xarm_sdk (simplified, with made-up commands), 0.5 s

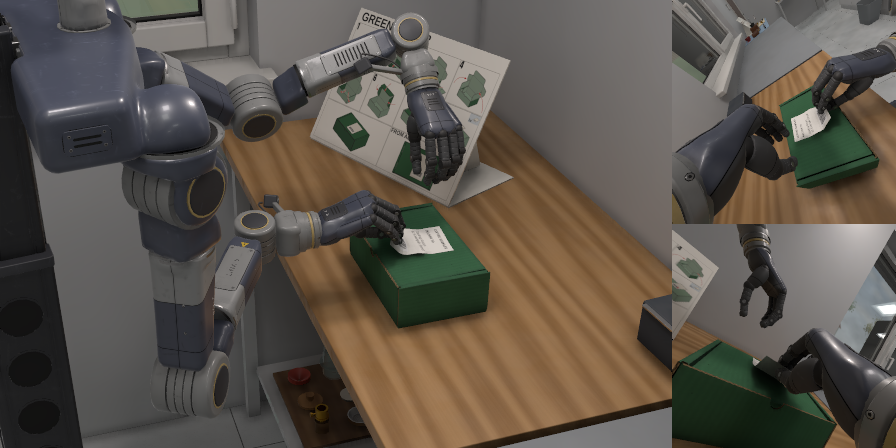R 489 -7 908, 80 -8 -60, 59 -15 80, 0, tips 16 43 123, 21 52 125, 5 52 124, -12 46 120, -28 50 109. L 583 62 966, -8 -8 -99, 2 100 -9, 34, tips 15 -23 124, 21 -71 126, 4 -71 125, -13 -72 122, -27 -74 109. Base. Camera -191 -1319 1769, 35 79 -50, 91 -41 0
right.set_servo_cartesian([489.3, -7.1, 908.4, 127.0, -3.9, 81.2])
right.set_gripper_position(0)
right.move_thumb(16.3, 42.8, 122.7)
right.move_index(20.5, 52.0, 125.3)
right.move_middle(4.5, 52.5, 124.4)
right.move_ring(-12.3, 46.3, 120.1)
right.move_little(-27.5, 49.6, 108.7)
left.set_servo_cartesian([582.7, 61.5, 966.0, -175.1, -4.7, 178.6])
left.set_gripper_position(298)
left.move_thumb(15.2, -22.6, 124.4)
left.move_index(20.6, -71.3, 125.8)
left.move_middle(4.2, -71.2, 125.4)
left.move_ring(-12.6, -72.1, 121.5)
left.move_little(-27.3, -73.5, 109.1)
base.move(0.0, 0.0, 0.0)

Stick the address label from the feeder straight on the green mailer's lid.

right.set_servo_cartesian([488.8, -12.3, 908.1, 127.0, -3.8, 84.4])
right.set_gripper_position(1)
right.move_thumb(18.3, 65.6, 111.5)
right.move_index(19.3, 32.9, 116.1)
right.move_middle(4.8, 45.1, 120.6)
right.move_ring(-12.0, 45.5, 119.7)
right.move_little(-27.6, 49.6, 108.7)
left.set_servo_cartesian([582.6, 61.4, 966.0, -175.2, -4.8, 178.6])
left.set_gripper_position(295)
left.move_thumb(15.4, -22.8, 124.4)
left.move_index(20.6, -71.0, 125.8)
left.move_middle(4.3, -70.8, 125.0)
left.move_ring(-12.5, -71.4, 121.5)
left.move_little(-27.2, -73.6, 109.1)
base.move(0.0, -0.1, 0.0)
